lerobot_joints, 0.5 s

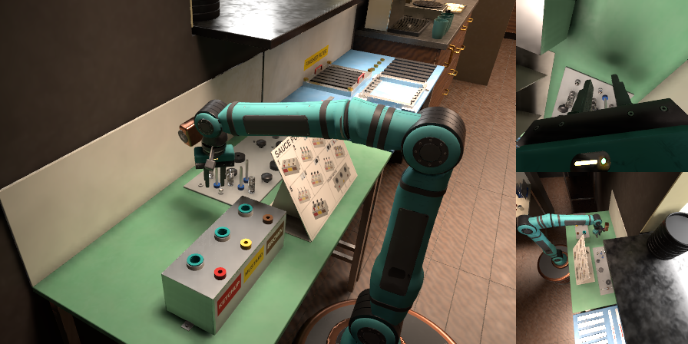R joints -5 -6 109 -6 73 56, 606 28 936, 8 -9 -99, 75 66 0, 34. Base. Camera -27 892 1666, 41 -73 -54, -86 -51 3
{"j1.pos": -5.2, "j2.pos": -6.0, "j3.pos": 108.7, "j4.pos": -5.8, "j5.pos": 73.2, "j6.pos": 55.5, "grip.pos": 31, "forward.pos": 0.0, "left.pos": 0.0, "turn_left.pos": 0.0}

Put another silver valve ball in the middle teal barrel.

{"j1.pos": 3.8, "j2.pos": 0.1, "j3.pos": 108.7, "j4.pos": -9.4, "j5.pos": 67.0, "j6.pos": 65.4, "grip.pos": 31, "forward.pos": 0.0, "left.pos": 0.1, "turn_left.pos": 0.0}
